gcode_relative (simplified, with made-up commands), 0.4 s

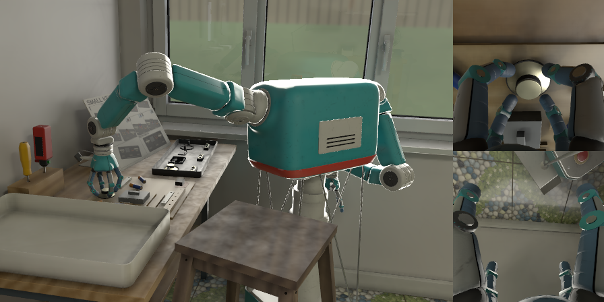R 152 -253 553, -2 2 -100, 99 13 -2, 126, tips 0 -73 123, 72 0 123, 0 72 123, -72 0 123. L 242 663 756, 0 -1 -100, 100 7 0, 46, tips 0 30 123, 29 0 123, 0 -30 123, -29 0 123. Base. Camera -1072 1027 1291, 81 -51 -29, -52 -85 3

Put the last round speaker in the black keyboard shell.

T2 G91 G1 X0.0 Y0.0 Z0.0 A0.0 B0.0 C0.0 S34.7
T2 M100 (thumb) 0.0 -6.4 0.0
T2 M100 (index) -7.6 0.0 0.1
T2 M100 (middle) 0.0 5.2 0.1
T2 M100 (ring) 6.0 0.0 0.1
